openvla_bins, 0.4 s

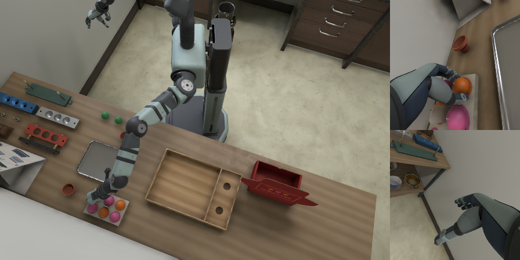R -527 -564 1495, -2 40 92, -100 1 -3, 81, tips 13 -10 103, 18 89 104, 3 90 105, -11 90 102. L -461 315 1299, -9 34 93, 93 -31 20, 35, tips 12 -14 105, 20 -62 106, 5 -62 105, -9 -36 47. Base. Camera 1354, 2 -40 -92

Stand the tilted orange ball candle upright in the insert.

128 128 128 128 128 128 255 128 128 128 128 128 128 128 128 128 128 128 128 128 124 119 128 128 128 138 128 132 128 128 123 128 128 124 128 128 128 128 128 128 128
